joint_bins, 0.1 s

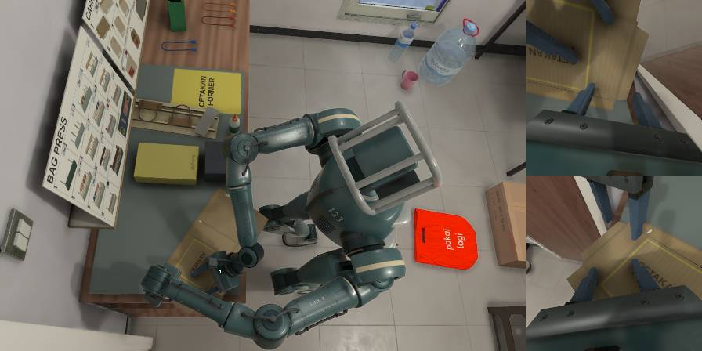R joints 102 -9 -116 91 -133 65 -74, 503 147 25, 74 19 -64, 25 -97 0, 60. L joints 99 18 -108 55 108 -82 -6, 598 142 35, -2 -4 -100, 65 76 -4, 67. Torso joints 264. Base. Camera 488 319 1259, -18 -37 -91, -98 18 12

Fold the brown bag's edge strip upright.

128 128 128 128 128 128 128 139 128 128 128 128 128 128 128 154 128 128 128 128
